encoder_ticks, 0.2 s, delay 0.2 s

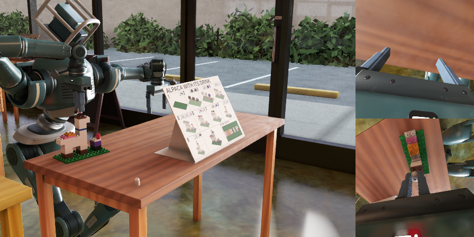R joints 138 47 -110 130 -55 83 -5, 296 -155 187, 0 0 -100, -99 16 0, 14. L joints 147 97 -134 138 96 -104 44, 269 351 91, -1 0 -100, 0 -100 0, 110. Torso joints 220. Base. Camera 1400 -1108 503, -55 80 -24, 82 57 1
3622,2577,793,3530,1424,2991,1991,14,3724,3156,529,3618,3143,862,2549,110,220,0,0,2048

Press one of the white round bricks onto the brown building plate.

3616,2584,787,3533,1417,2990,1987,0,3724,3156,529,3618,3143,862,2549,110,220,0,0,2048
